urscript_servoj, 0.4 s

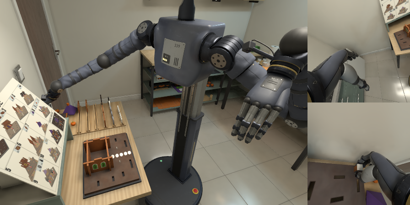R joints 38 46 -43 49 33 -45 59, 611 -552 67, 6 10 -99, 66 -75 -3, 11, tips 15 39 123, 23 66 125, 3 63 125, -10 40 66, -22 39 60. L joints -22 57 73 139 86 -109 18, 289 426 447, 0 0 -100, -100 0 0, 96, tips 15 12 123, 21 -106 124, 4 -106 125, -13 -107 122, -28 -104 102. Torso joints 898. Base. Camera 720 514 731, -58 -61 -54, -73 68 3
servoj([0.6620, 0.7955, -0.7437, 0.8592, 0.5834, -0.7779, 1.0377]) # right
rq_move(227) # right
set_thumb([0.015, 0.039, 0.123]) # right
set_index([0.023, 0.066, 0.125]) # right
set_middle([0.003, 0.063, 0.125]) # right
set_ring([-0.010, 0.040, 0.066]) # right
set_little([-0.022, 0.039, 0.060]) # right
servoj([-0.3824, 0.9876, 1.2721, 2.4276, 1.5027, -1.8967, 0.3072]) # left
rq_move(0) # left
set_thumb([0.015, 0.012, 0.123]) # left
set_index([0.021, -0.106, 0.124]) # left
set_middle([0.004, -0.106, 0.125]) # left
set_ring([-0.013, -0.107, 0.122]) # left
set_little([-0.028, -0.104, 0.102]) # left
set_torso([0.898])
set_base([0.000, 0.000, 0.0000])

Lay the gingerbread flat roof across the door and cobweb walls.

servoj([0.5192, 1.0071, -0.7000, 1.3421, 0.5767, -1.0006, 1.2475]) # right
rq_move(255) # right
set_thumb([0.019, 0.057, 0.115]) # right
set_index([0.021, 0.052, 0.120]) # right
set_middle([0.003, 0.066, 0.126]) # right
set_ring([-0.010, 0.041, 0.067]) # right
set_little([-0.021, 0.039, 0.060]) # right
servoj([-0.3832, 0.9847, 1.2711, 2.4274, 1.5002, -1.8954, 0.3043]) # left
set_torso([0.899])
set_base([0.000, 0.000, -0.0003])
